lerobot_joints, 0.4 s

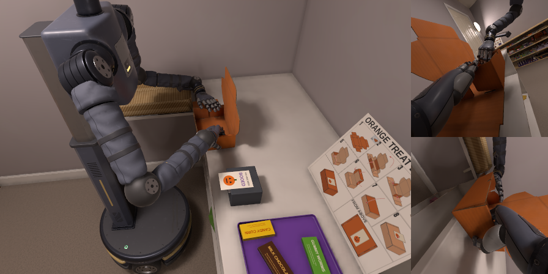R joints 25 39 -63 103 60 -31 -65, 432 -35 826, 48 20 -85, -17 98 13, 22, tips 15 31 123, 21 69 125, 4 67 124, -13 65 122, -28 67 109. L joints -5 21 4 80 100 -78 -93, 393 193 806, 10 -63 -77, -34 71 -62, 28, tips 52 -105 74, 27 -143 97, 4 -153 102, -17 -144 98, -39 -123 85. Torso joints 787. Base. Camera 344 -847 1602, 3 74 -67, 100 -7 -3
{"right_j1.pos": 24.6, "right_j2.pos": 39.0, "right_j3.pos": -63.3, "right_j4.pos": 103.2, "right_j5.pos": 60.3, "right_j6.pos": -30.5, "right_j7.pos": -65.1, "right_grip.pos": 23, "right_thumb_x.pos": 15.0, "right_thumb_y.pos": 30.7, "right_thumb_z.pos": 122.8, "right_index_x.pos": 21.1, "right_index_y.pos": 69.0, "right_index_z.pos": 125.4, "right_middle_x.pos": 4.1, "right_middle_y.pos": 67.4, "right_middle_z.pos": 124.5, "right_ring_x.pos": -12.6, "right_ring_y.pos": 65.4, "right_ring_z.pos": 121.7, "right_little_x.pos": -27.7, "right_little_y.pos": 67.5, "right_little_z.pos": 109.0, "left_j1.pos": -5.3, "left_j2.pos": 21.3, "left_j3.pos": 4.2, "left_j4.pos": 79.6, "left_j5.pos": 100.2, "left_j6.pos": -78.2, "left_j7.pos": -92.5, "left_grip.pos": 30, "left_thumb_x.pos": 51.7, "left_thumb_y.pos": -104.9, "left_thumb_z.pos": 74.2, "left_index_x.pos": 26.8, "left_index_y.pos": -143.1, "left_index_z.pos": 97.2, "left_middle_x.pos": 4.4, "left_middle_y.pos": -153.4, "left_middle_z.pos": 101.9, "left_ring_x.pos": -17.2, "left_ring_y.pos": -144.4, "left_ring_z.pos": 97.8, "left_little_x.pos": -39.2, "left_little_y.pos": -123.0, "left_little_z.pos": 85.0, "t1.pos": 786.9, "forward.pos": 0.0, "left.pos": 0.0, "turn_left.pos": 0.0}

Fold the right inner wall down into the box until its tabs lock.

{"right_j1.pos": 27.7, "right_j2.pos": 41.5, "right_j3.pos": -67.4, "right_j4.pos": 100.2, "right_j5.pos": 78.9, "right_j6.pos": -24.5, "right_j7.pos": -81.0, "right_grip.pos": 5, "right_thumb_x.pos": 17.4, "right_thumb_y.pos": 48.3, "right_thumb_z.pos": 117.6, "right_index_x.pos": 20.3, "right_index_y.pos": 51.4, "right_index_z.pos": 120.4, "right_middle_x.pos": 4.0, "right_middle_y.pos": 60.7, "right_middle_z.pos": 122.5, "right_ring_x.pos": -12.6, "right_ring_y.pos": 61.9, "right_ring_z.pos": 121.3, "right_little_x.pos": -27.7, "right_little_y.pos": 65.5, "right_little_z.pos": 109.0, "left_j1.pos": -4.5, "left_j2.pos": 21.5, "left_j3.pos": 3.3, "left_j4.pos": 78.1, "left_j5.pos": 99.3, "left_j6.pos": -78.1, "left_j7.pos": -90.6, "left_grip.pos": 30, "left_thumb_x.pos": 51.7, "left_thumb_y.pos": -104.8, "left_thumb_z.pos": 74.1, "left_index_x.pos": 26.9, "left_index_y.pos": -143.1, "left_index_z.pos": 97.1, "left_middle_x.pos": 4.6, "left_middle_y.pos": -153.4, "left_middle_z.pos": 101.8, "left_ring_x.pos": -17.3, "left_ring_y.pos": -144.5, "left_ring_z.pos": 97.8, "left_little_x.pos": -42.7, "left_little_y.pos": -114.0, "left_little_z.pos": 93.4, "t1.pos": 786.1, "forward.pos": -0.1, "left.pos": 0.0, "turn_left.pos": 0.0}
